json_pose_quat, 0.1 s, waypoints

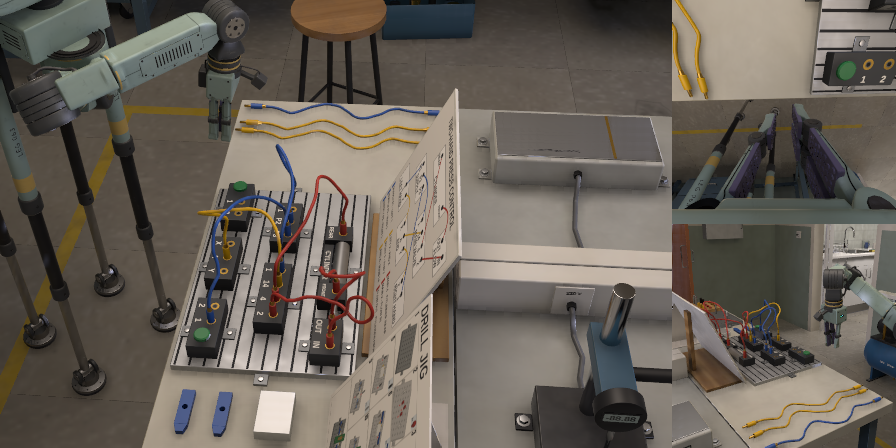R 551 91 124, -8 -11 -99, 56 -83 5, 20. Base. Camera 1672 -865 1199, -48 56 -68, 77 64 -2
{"arm": {"position": [0.551, 0.091, 0.124], "rotation": [0.043, 0.954, 0.291, -0.053], "gripper": 0.020}, "base": [0.000, 0.000, 0.000]}

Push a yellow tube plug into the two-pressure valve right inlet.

{"arm": {"position": [0.485, 0.210, 0.104], "rotation": [0.038, 0.954, 0.291, -0.056]}}
